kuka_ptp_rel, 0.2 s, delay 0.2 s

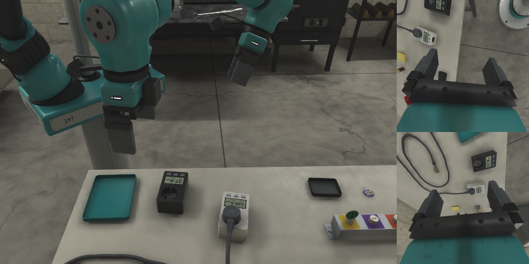R joints -14 40 77 -21 69 -17, 708 -193 1063, 0 -1 -100, -63 78 -1, 94. L joints -11 34 91 10 56 51, 635 137 1029, -2 -47 -88, -72 62 -32, 94. Camera 1129 -395 1381, -63 51 -59, 64 77 -1

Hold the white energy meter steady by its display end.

R: PTP_REL {A1 -0.23, A2 2.13, A3 -2.29, A4 0.38, A5 -0.12, A6 -6.18}
L: PTP_REL {A1 0.57, A2 2.23, A3 -1.50, A4 5.57, A5 -3.18, A6 2.58}
